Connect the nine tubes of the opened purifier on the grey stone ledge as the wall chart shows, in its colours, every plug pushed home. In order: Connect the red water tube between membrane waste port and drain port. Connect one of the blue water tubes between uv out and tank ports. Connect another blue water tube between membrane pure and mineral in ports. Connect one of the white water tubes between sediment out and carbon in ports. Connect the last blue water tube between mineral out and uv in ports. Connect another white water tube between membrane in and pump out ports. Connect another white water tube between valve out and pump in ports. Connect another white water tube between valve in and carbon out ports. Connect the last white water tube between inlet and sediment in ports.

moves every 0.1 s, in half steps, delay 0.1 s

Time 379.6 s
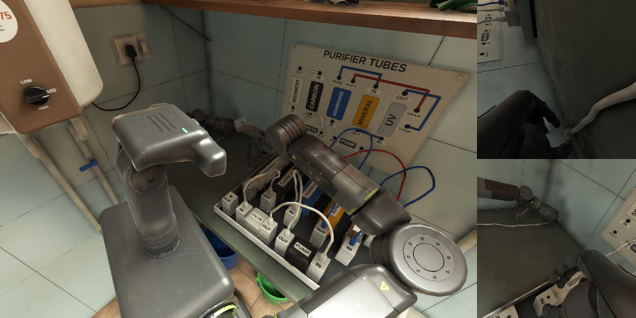C540 R510609377467594503508500600030t516524624i524570625m506570625r490540566l479539560e569582287 L492657501542559569415499552014t515474624i515432625m507456574r490460566l479461559e404615424

L499466502484522511500
L500470500484520511500
L500476500488516509500
L498484499492510505500
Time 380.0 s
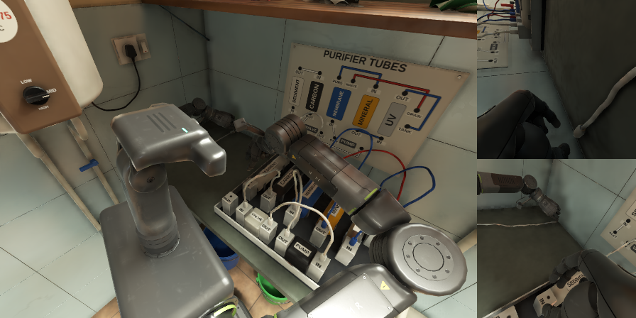C540 R510609377467594503508500600030t516524624i524570625m506570625r490540566l479539560e569582287 L492653501546567558422499562014t515474624i515432625m507456574r490460566l478461560e410615426

L499490497496506502500
hold
L499496497
hold
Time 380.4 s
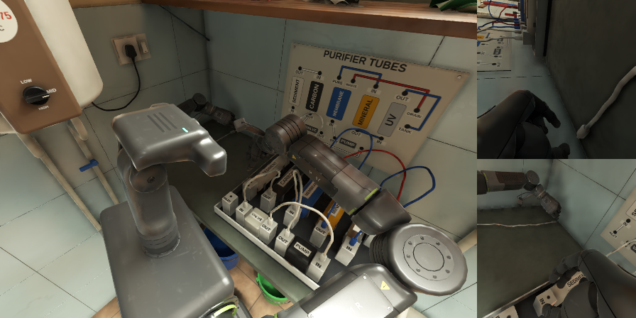C540 R510609377467594503508500600030t516524624i524570625m506570625r490540566l479539560e569582287 L492651501547571553425500566014t515474624i515432625m507456574r490460566l478461560e414614428

L499498497
L499502497504502498500
L499508497509506493500
L497518498512512488500
L496528500514516485500
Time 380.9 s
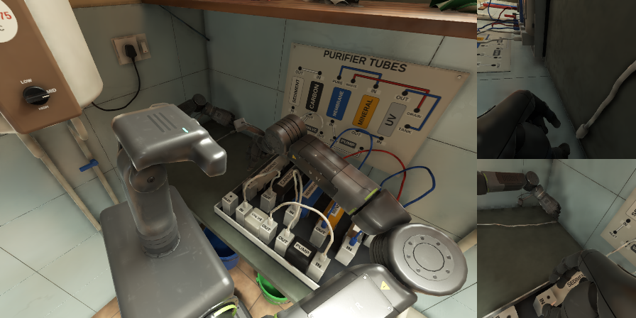C540 R510609377467594503508500600030t516524624i524570625m506570625r490540566l479539560e569582287 L492652501549569554426500567014t515474624i515432625m507456574r490460566l478461560e414615427

L495534501516518484500
L497534501516518484500
L498530499512514488500e516532500
L498526499507508492500
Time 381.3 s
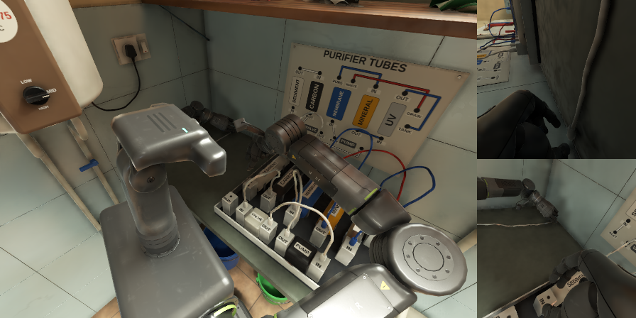C540 R510609377467594503508500600030t516524624i524570625m506570625r490540566l479539560e569582287 L492659502562557554435500576014t515474624i515432625m507456574r490460566l478461560e415620427

L499520497
L499512497
hold
hold
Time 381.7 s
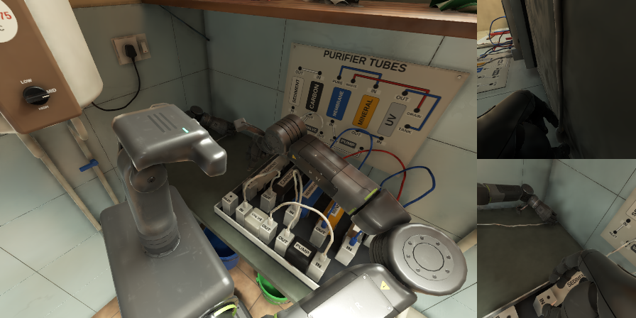C540 R510609377467594503508500600030t516524624i524570625m506570625r490540566l479539560e569582287 L492663502565554553437500578014t515474624i515432625m507456574r490460566l478461560e416623427

L499500497
Lt500497501i500505500
hold
Lt501496500i501506500
Lt501494500i501507500
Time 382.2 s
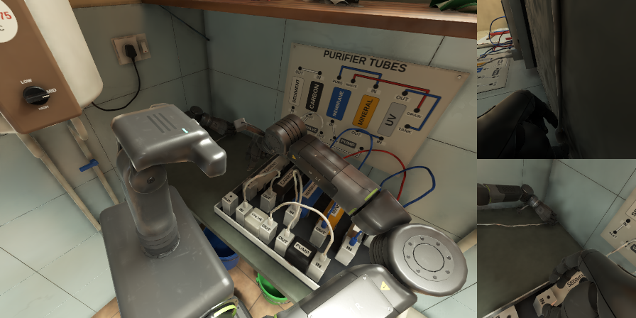C540 R510609377467594503508500600030t516524624i524570625m506570625r490540566l479539560e569582287 L492663502565554553437500578012t514472625i515434626m507456574r490460566l478461560e416623427

Lt501494500i501508500
Li501509499
Lt500494500i501510499
Lt500498500
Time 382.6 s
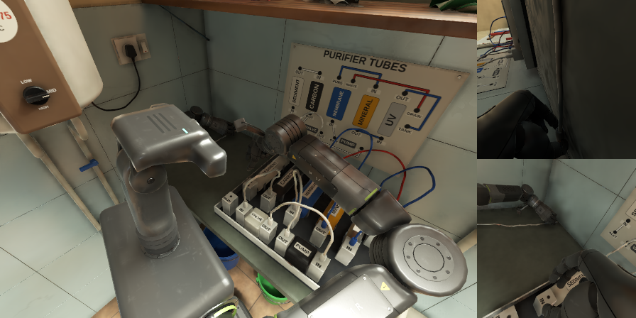C540 R510609377467594503508500600030t516524624i524570625m506570625r490540566l479539560e569582287 L492662502565554553437500578005t515467625i515438627m507456574r490460566l478461560e417623427

Lt501492498i502511497r500500499l501500499
Lt502486495i503516494m500500497r500500497l501500497
Lt502482493i504520492
Lm500500497r500500497
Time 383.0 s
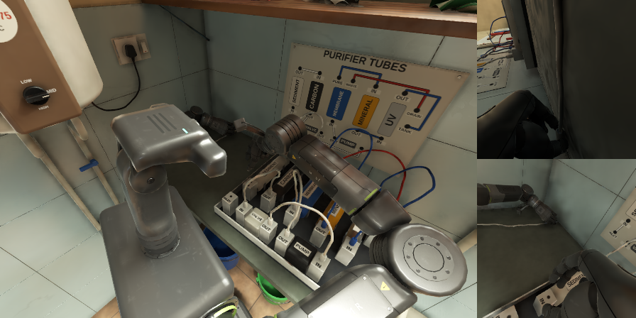C540 R510609377467594503509500600030t516524624i524570625m506570625r490540566l479539560e568582288 L492662502565554553437500578002t515466625i515440627m507456573r490460565l479461558e417623427

L497496498t502482494i504522492m500500497r500500497l501500498
L495486497m500500497l501500498
L495482497m500500497r500500497l500500498e496502500
Lm500500497r500500497l500500498
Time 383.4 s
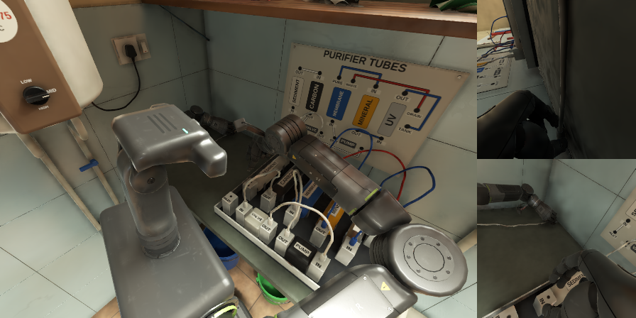C540 R510609377467594503509500600030t516524624i524570625m506570625r490540566l479539560e568582288 L492661502565554553437500577001t515464624i520441627m507456569r490460561l479461555e416622427

Lt505485495i497518493m500500497l500500498
Lt506490497i496513495m500500497r500499497l500499498
Lt507492498i497511496m500500497
L499494495t506490497i500511496m500499498
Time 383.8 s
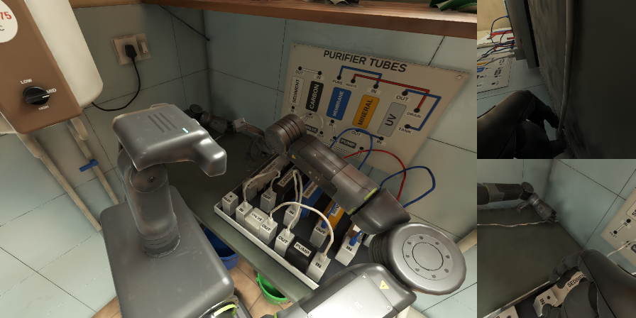C540 R510609377467594503508500600030t516524624i524570625m506570625r490540566l479539560e569582287 L491660502565555553437500577002t513465624i517442627m507456565r490460558l479460553e416623427

Li501510497r499498500l500499499
Lt500488497
Lt500486496i502512496m500500501l500499500
L500490496499500502500t499483494i502517494r500499499
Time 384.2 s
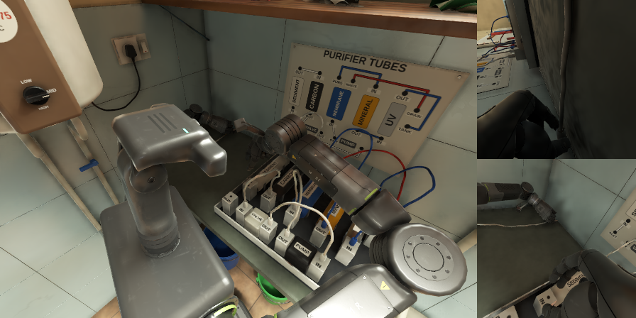C540 R510609377467594503508500600030t516524624i524570625m506570625r490540566l479539560e569582287 L491660502565555553437500577003t519466625i516442627m507455563r490458557l478459552e415623427

L500482496498498503500m500500499
L500468493493496508500i503517494l500500499
L496458491489494510500
L496446488487492513500
